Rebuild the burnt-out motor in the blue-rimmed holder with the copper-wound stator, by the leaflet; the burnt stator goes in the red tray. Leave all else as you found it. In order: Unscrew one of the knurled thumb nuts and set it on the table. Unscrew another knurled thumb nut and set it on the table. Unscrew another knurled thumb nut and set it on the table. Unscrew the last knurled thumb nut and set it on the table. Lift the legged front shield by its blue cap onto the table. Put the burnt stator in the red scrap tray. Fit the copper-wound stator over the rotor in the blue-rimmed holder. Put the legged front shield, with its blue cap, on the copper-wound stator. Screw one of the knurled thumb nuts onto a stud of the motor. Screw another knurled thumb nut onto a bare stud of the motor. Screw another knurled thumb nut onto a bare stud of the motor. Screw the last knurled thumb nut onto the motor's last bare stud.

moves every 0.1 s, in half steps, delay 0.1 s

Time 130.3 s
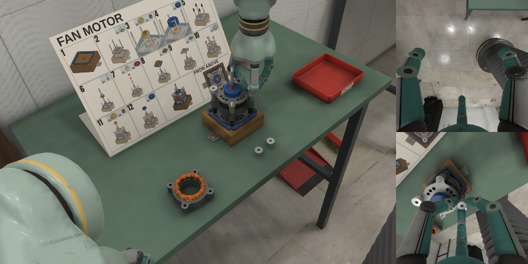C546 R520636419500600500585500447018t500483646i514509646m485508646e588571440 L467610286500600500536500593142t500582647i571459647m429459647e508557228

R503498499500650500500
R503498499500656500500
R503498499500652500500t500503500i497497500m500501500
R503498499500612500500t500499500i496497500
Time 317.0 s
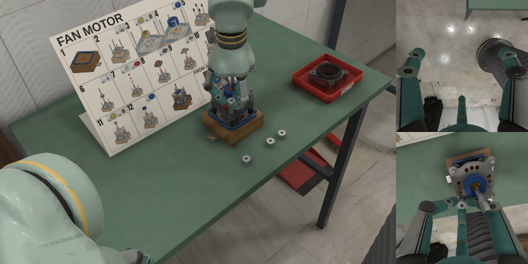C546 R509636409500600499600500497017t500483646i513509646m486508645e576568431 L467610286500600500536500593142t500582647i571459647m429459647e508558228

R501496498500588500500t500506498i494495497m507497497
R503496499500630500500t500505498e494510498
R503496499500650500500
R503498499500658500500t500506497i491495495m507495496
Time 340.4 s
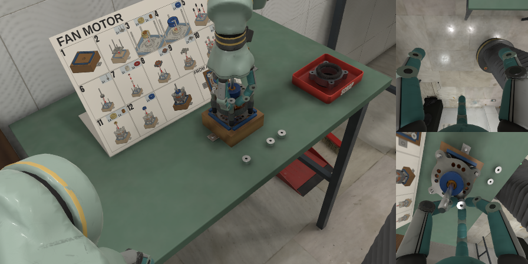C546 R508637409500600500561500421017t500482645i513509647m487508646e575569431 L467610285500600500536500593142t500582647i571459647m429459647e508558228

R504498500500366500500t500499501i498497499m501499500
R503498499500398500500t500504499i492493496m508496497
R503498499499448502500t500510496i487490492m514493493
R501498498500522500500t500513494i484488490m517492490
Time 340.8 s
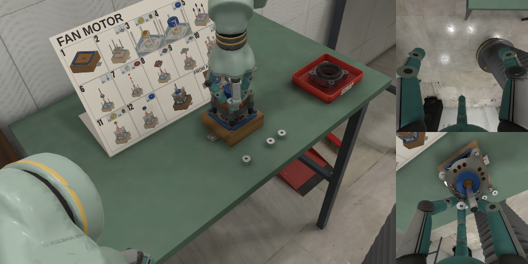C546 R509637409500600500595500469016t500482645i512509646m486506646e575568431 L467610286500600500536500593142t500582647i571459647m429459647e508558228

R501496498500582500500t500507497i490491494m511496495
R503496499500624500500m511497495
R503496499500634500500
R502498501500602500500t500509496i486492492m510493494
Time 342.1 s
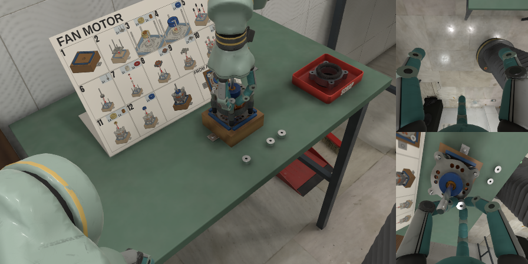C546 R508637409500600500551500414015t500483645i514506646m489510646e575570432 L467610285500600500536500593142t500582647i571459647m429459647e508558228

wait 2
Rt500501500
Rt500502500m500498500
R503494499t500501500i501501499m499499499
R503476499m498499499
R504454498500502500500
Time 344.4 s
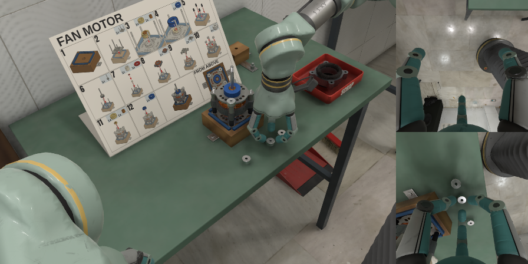C546 R531658402500600500484500401026t500479646i519510646m482511646e588584441 L467610286500600500536500593142t500582647i571459647m429459647e508558228

hold
hold
hold
R500498500
hold
hold
R502496501
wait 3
R503510499
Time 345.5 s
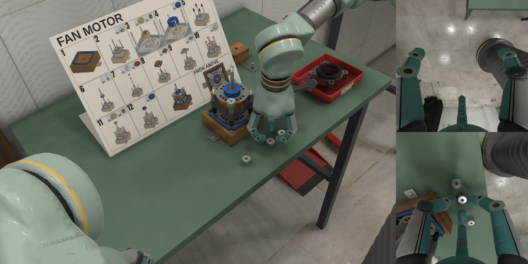C546 R531658402500600500484500401026t500479646i519510646m482511646e588584441 L467610286500600500536500593142t500582647i571459647m429459647e508558228

R504520498501502503500
R504528498
R503526499
R501518498500500500500
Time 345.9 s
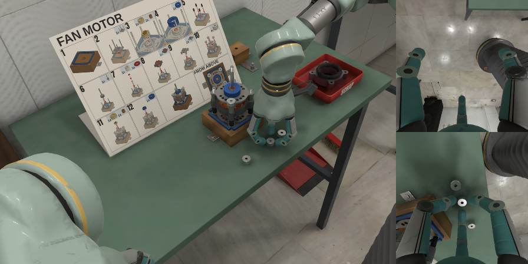C546 R531662402499600500483500401026t500479646i519510646m482511646e588587441 L467610286500600500536500593142t500582647i571459647m429459647e508558228

hold
R501502498
R503500499t500503500i497499500m503498500
Rt500504500i496498500m504498500
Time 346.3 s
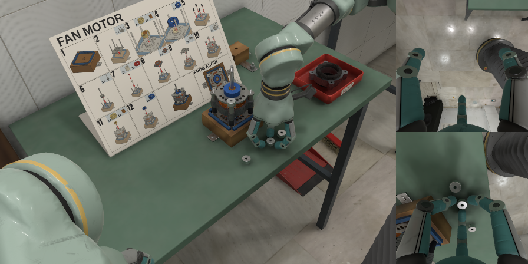C546 R530663402500600500483500401026t500479646i519510646m482511646e587587441 L467610286500600500536500593142t500582647i571459647m429459647e508558228

Rt500504500m504498500
Rt500504500i496498500m504498500
Rt500504500i496498500m504497500
Rt500502500i500500501m500499500
Rt500503498i496497497m504497497
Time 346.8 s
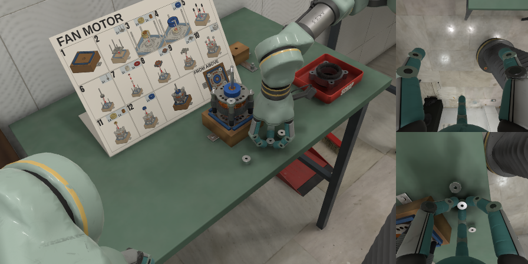C546 R531664402500600500483500401017t500484647i514508647m486508647e587587441 L467610286500600500536500593142t500582647i571459647m429459647e508558228

Rt500506496i491495494m509495494
Rt500509496i487493493m513493493
Rt500509496i489494494m511494494
hold
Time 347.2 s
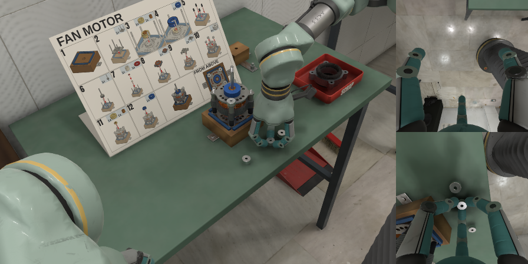C546 R531664402500600500483500401014t500485646i513508646m487507646e587588441 L467610286500600500536500593142t500582647i571459647m429459647e508558228

hold
R501476498
R501450498
R499414502
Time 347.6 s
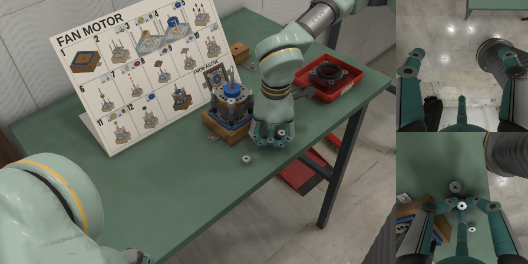C546 R531662402500600500483500401014t500485646i513508646m487507646e587587441 L467610286500600500536500593142t500582647i571459647m429459647e508558228

R498386506
R493366515
R486358526500498500500
R475356539e503414488
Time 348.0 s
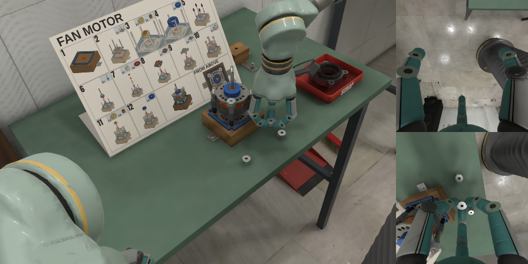C546 R530645403499600500484500401014t500485646i513508646m487507646e589579441 L467610286500600500536500593142t500582647i571459647m429459647e508558228

R466360550500496500500
R458366563500496500500
R449376574500494500500
R440398588500494500500
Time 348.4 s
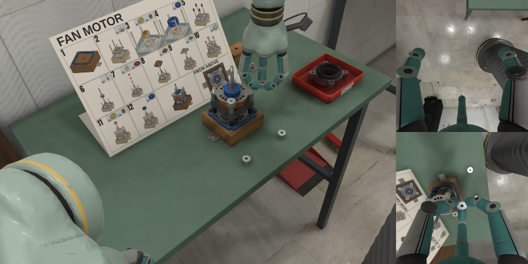C546 R524623412499600500485500401014t500485646i513508646m487507646e590566439 L467610286500600500536500593142t500582647i571459647m429459647e508558228

R436428594500494500500
R442482589i490493495m510494495
R453536574503496499500
R469582549
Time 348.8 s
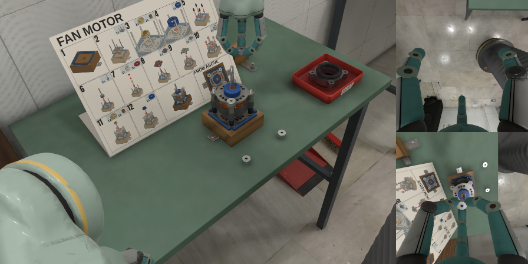C546 R514614426500600499488499401014t500485646i513508646m487507646e585559435 L467610286500600500536500593142t500582647i571459647m429459647e508558228

R485604528
R495596511
R501572503
R503542499
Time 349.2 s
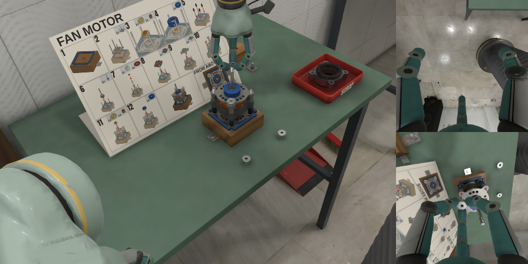C546 R510629431500600500489500401014t500485646i513507646m488507646e581567435 L467610286500600500536500593142t500582647i571459647m429459647e508558228

R503518499499500502500
hold
hold
hold
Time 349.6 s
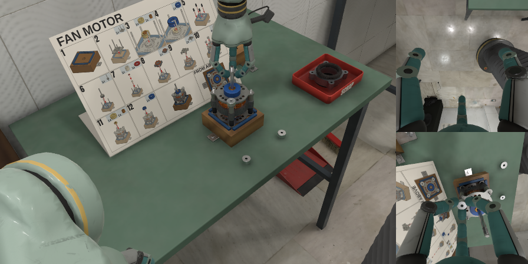C546 R510633431500600500489500401014t500485646i513507646m488507646e582570436 L467610286500600500536500593142t500582647i571459647m429459647e508558228

R502500497
R502502497
R504504498
R504504498
R503504499
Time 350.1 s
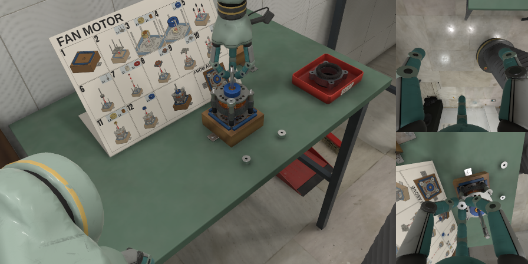C546 R510634431500600500489500401014t500485646i513507646m488507646e582570436 L467610286500600500536500593142t500582647i571459647m429459647e508558228

R503504499
R503504499
R503506499
R501508498
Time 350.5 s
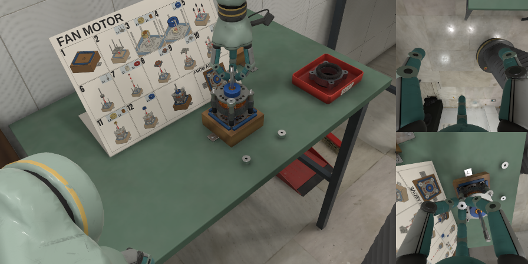C546 R511635431500600500489500401014t500485646i513507646m488507646e582571436 L467610286500600500536500593142t500582647i571459647m429459647e508558228

R501508498
R502508497
R504506498
hold
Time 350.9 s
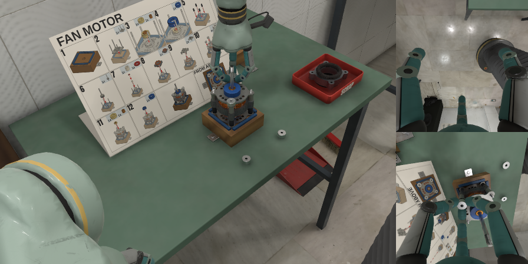C546 R510636431500600500489500401014t500485646i514507646m488507646e582572436 L467610286500600500536500593142t500582647i571459647m429459647e508558228

hold
R503498499
hold
Rt500509495m509494495
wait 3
R501498498500536500500
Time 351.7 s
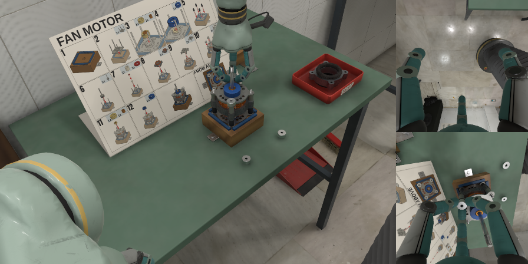C546 R511636431500600500489500401014t500485645i513507646m488507646e581572436 L467610286500600500536500593142t500582647i571459647m429459647e508558228

R501498498500572500500
R503498499500602500500
R504498498500608500500t500507497i492495496m506495497
R504498498500582500500t500502499i497498499m502498499
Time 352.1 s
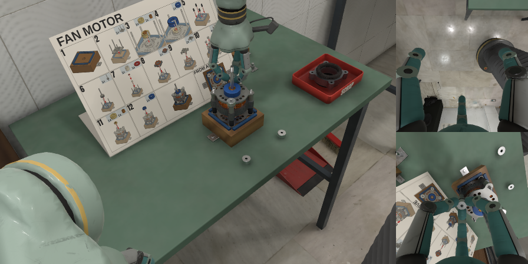C546 R510636431500600500454500411014t500484645i514507646m488507646e581573436 L467610286500600500536500593142t500582647i571459647m429459647e508558228

R503498499500540500500t500499500i501500500m499500500
R503498499500470500500i501501500
R503498499500410500500
R503498499500368500500
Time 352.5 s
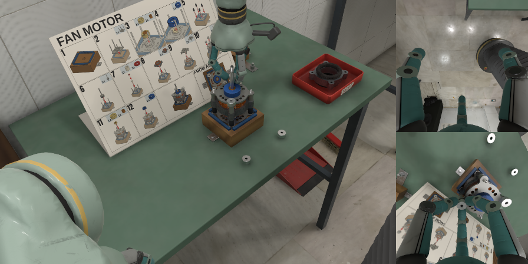C546 R511636431500600500447500415017t500483646i515508646m486508646e581573436 L467610286500600500536500593142t500582647i571459647m429459647e508558228

R503496499500350500500m501500500
R501496498500344500500
R501496498500348500500t500498500i497498500m500501500
R503496499500390500500t500499500i498499499m502500499
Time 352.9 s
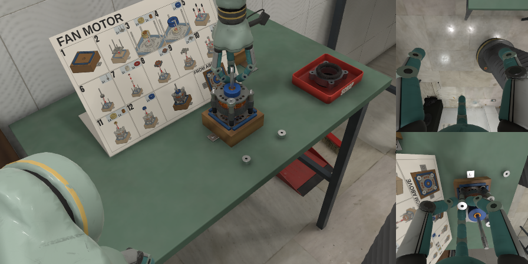C546 R511636431500600500517500401018t500483646i515508646m486508646e581571436 L467610286500600500536500593142t500582647i571459647m429459647e508558228

R503496499499444502500t500504499i494497497m506497497
R503498499499522502500t500508497i490493494m510495495
R503498499500586500500t500506498i491494495m508496496
R503498499500630500500i493494496
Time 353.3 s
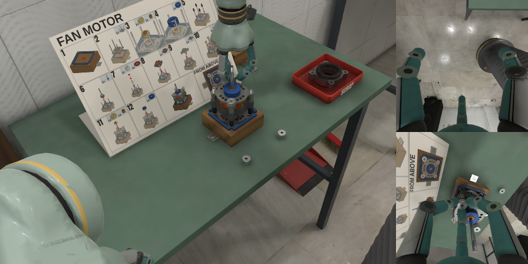C546 R511636431500600499541500409015t500484645i514509646m488507645e581571436 L467610286500600500536500593142t500582647i571459647m429459647e508558228

R503496499500650500500i492495496
R503496499500658500500t500506497i490495495m508494496
R503498499500652500500t500505498i492496496m506495497
R503498499500612500500t500502499i497499499m502498499
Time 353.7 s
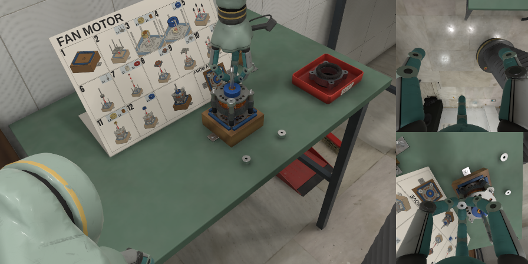C546 R510636431500600500463500407014t500484645i514508646m488507645e582573436 L467610286500600500536500593142t500582647i571459647m429459647e508558228

R504496498500556500500t500499500i501500500m499501500
R504498498500478500500
R503498499500414500500
R503498499500370500500
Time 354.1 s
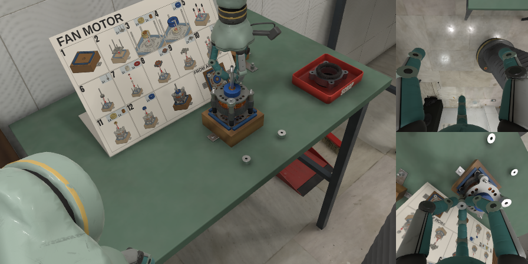C546 R511636431500600500447500415018t500482646i515509646m487508646e582573436 L467610286500600500536500593142t500582647i571459647m429459647e508558228

R503496499500350500500t500501500
R501496498500342500500m502499500
R502496497502348501500t500502501i497498501m499501501
R503498499502388501500t500503501i501500501
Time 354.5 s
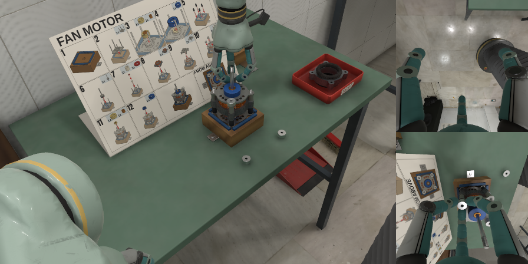C546 R510636431500600500527500404018t500483646i515509647m486508646e581571436 L467610286500600500536500593142t500582647i571459647m429459647e508558228

R503498499500444500500t500500499i498498499m501499500
R503498499500522500500t500504497i493496496m507497497
R504498498500588500500t500507496i489494494m512495495
R503498499500630500500t500505498i492496496m508497496
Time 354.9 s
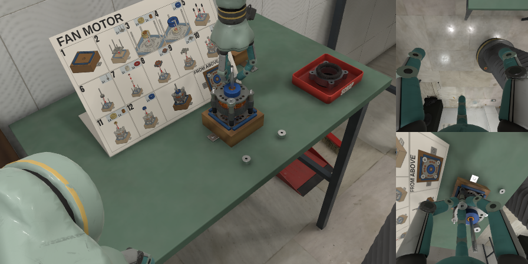C546 R511636431500600500541500409015t500484646i514508646m487507646e581571436 L467610286500600500536500593142t500582647i571459647m429459647e508558228

R503496499500650500500
R504496498500658500500t500505498i490496495m508496496
R502496497500652500500i492497496m506497497
R502496497500612500500t500502499i497499499m502499499
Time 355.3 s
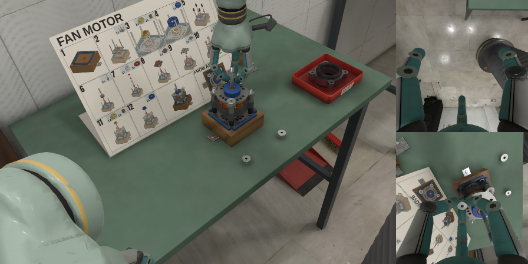C546 R511636431500600500463500407015t500484646i514507646m487507646e581573436 L467610286500600500536500593142t500582647i571459647m429459647e508558228

R502496497500556500500t500499500i501501500m499500500
R502496497500478500500
R501496498500412500500
R501498498500368500500i500501500m501500500
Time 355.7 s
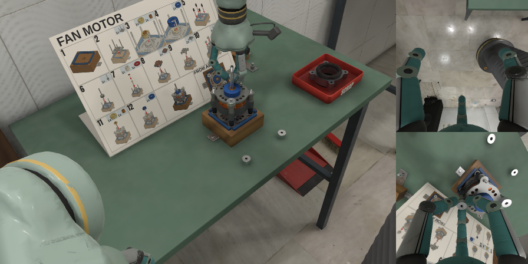C546 R511636431500600500441500419018t500482646i515508646m486507646e582574437 L467610286500600500536500593142t500582647i571459647m429459647e508558228

R503498499500350500500
R503498499500344500500
R503496499499350502500t500503501i500501500m503499500
R503496499499388502500t500499501m504498500
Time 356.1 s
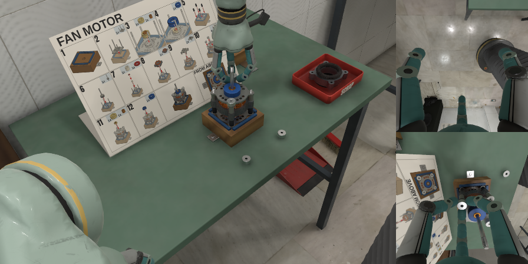C546 R511636431500600500517500401018t500483646i515509646m486508646e581572436 L467610286500600500536500593142t500582647i571459647m429459647e508558228

R503498499500444500500t500499500i499500500m501500500
R503498499500522500500t500503498i495496498m505498497
R503498499500586500500t500507496i490494495m510496494e493502496
R503498499500630500500t500509496i488493494m513494493
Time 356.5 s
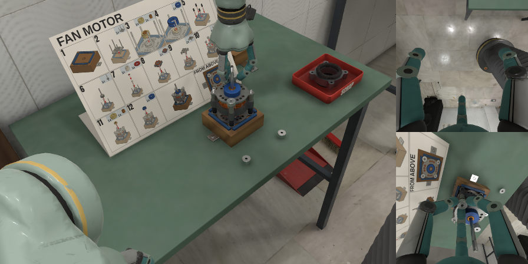C546 R510636431500600499541499409016t500484646i515508646m487506646e581571436 L467610286500600500536500593142t500582647i571459647m429459647e508558228

R503496499500650500500t500504498i492496496m508496496
R504496498500658500500t500505498i491496496m508496496
R504496498500652500500t500504499i492497497m507497497
R504496498500612500500t500502499i497499499m502499499
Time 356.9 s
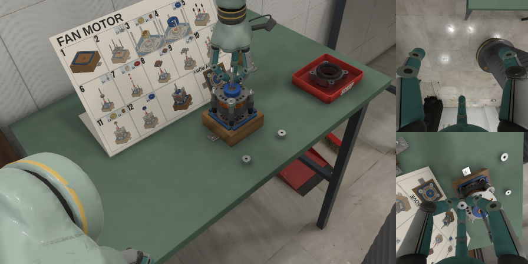C546 R510636431500600500463500407014t500484645i514508646m488506646e581572436 L467610286500600500536500593142t500582647i571459647m429459647e508558228

R504496498500556500500t500500499i501500500m500501500
R504496498500478500500i501501500
R502498497500414500500
R502498497500370500500i500501500m501499499
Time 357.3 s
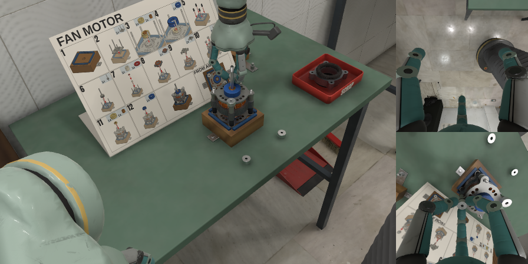C546 R511636431500600500447500415017t500483645i515509646m486507647e582573436 L467610286500600500536500593142t500582647i571459647m429459647e508558228

R502498497500350500500
R503496499502342501500
R503496499502348501500t500497501i497498500m500502500
R503496499500388500500i496498500
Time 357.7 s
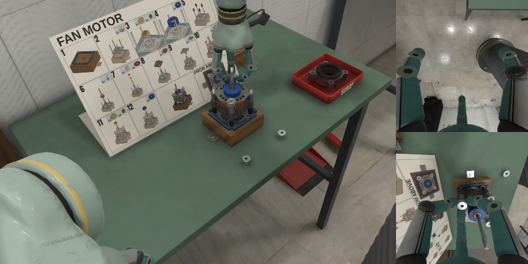C546 R511636431500600500527500404018t500483645i515509646m485506646e581571436 L467610286500600500536500593142t500582647i571459647m429459647e508558228

R503498499500444500500i499500500m501502500
R503498499500522500500t500503499i496497497m506498498
R503498499500586500500t500507497i492493494m510496495
R503498499500630500500t500509496i489492493m512494493
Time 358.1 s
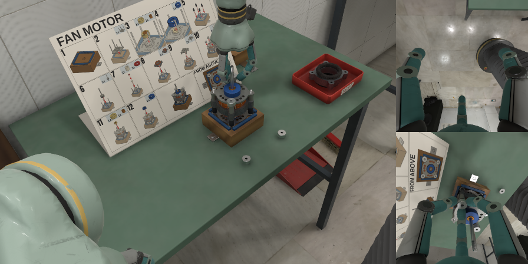C546 R511636431500600500541500409017t500482645i514509646m487507646e581570436 L467610285500600500536500593142t500582647i571459647m429459647e508558228

R502498501500650500500t500507497m511494494
R502496501500650500500i489495495
R504496500500638500500t500506498m509493495
R503496499500600500500
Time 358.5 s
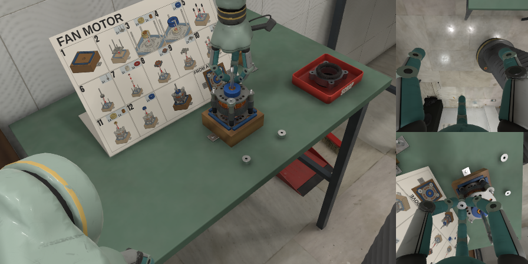C546 R510636431500600500457500410014t500484645i513508646m489507645e581573436 L467610286500600500536500593142t500582647i571459647m429459647e508558228

hold
hold
hold
hold
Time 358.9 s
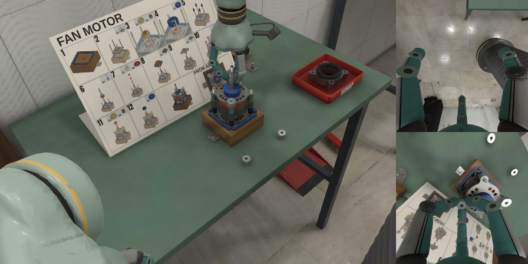C546 R510636431500600500436500423014t500484645i514507646m488507645e581574436 L467610286500600500536500593142t500582647i571459647m429459647e508558228

Ri488497494
hold
hold
R504498498
hold
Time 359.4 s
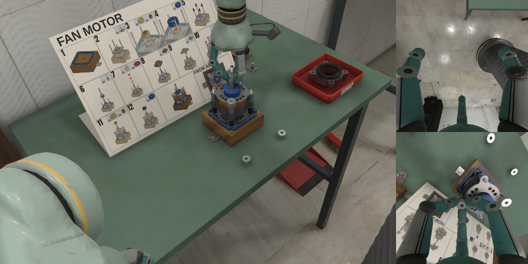C546 R510636431500600499436500423014t500484645i513507646m488507645e581574436 L467610286500600500536500593142t500582647i571459647m429459647e508558228

Ri488498495m509492494
hold
R504496498
hold
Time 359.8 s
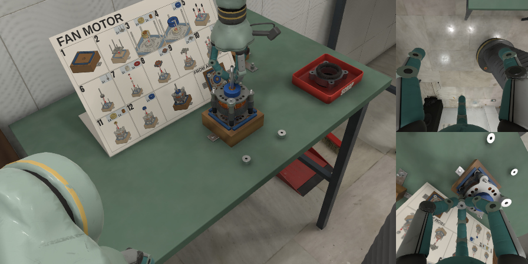C546 R510636431500600500436500423014t500484645i513507645m488507645e582574436 L467610286500600500536500593142t500582647i571459647m429459647e508558228

hold
Ri489499495
Rt500503499i494500498m505496498
Rt500501500i500499500m501500500
R504498498500478500500t500499500i501500500m499500500
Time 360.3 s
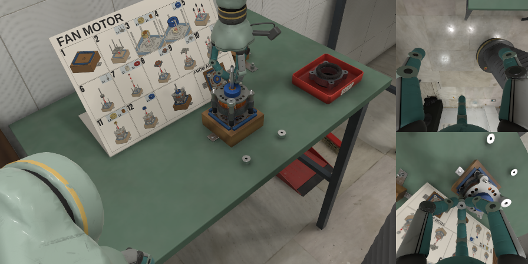C546 R511636431500600500436500423015t500483646i513507646m487507646e582573436 L467610286500600500536500593142t500582647i571459647m429459647e508558228

R504498498500440500500m500500499
R504498498502398501500t500501499
R503498499502368501500i500499500
R503496499502350501500
